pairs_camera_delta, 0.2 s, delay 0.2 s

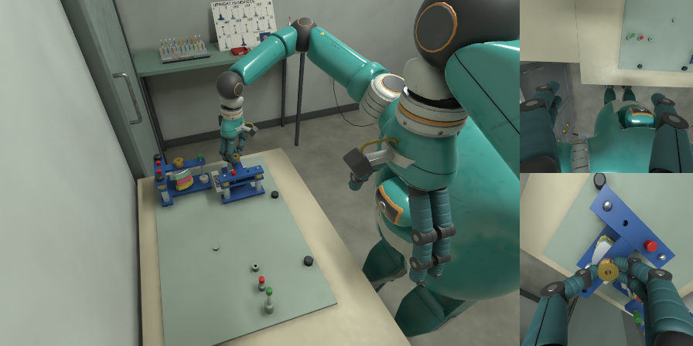R -76 -54 938, 1 75 66, -48 58 -65, 18, tips 0 -18 144, 12 17 145, -12 18 146. L 163 60 383, 2 75 66, -30 -63 72, 126, tips 0 75 145, 12 -74 147, -12 -74 147. Base. Camera 707, -2 -75 -66

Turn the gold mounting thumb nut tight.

R: position x=+2 y=+5 z=+4 rotation rx=+1.4 ry=+42.1 rz=+36.6 grip=-15 thumb thumb_x=+0 thumb_y=+23 thumb_z=-10 index index_x=+0 index_y=-16 index_z=-5 middle middle_x=+0 middle_y=-19 middle_z=-7 | L: position x=-1 y=-1 z=+0 | base forward=+0 left=+0 turn_left=+0.0
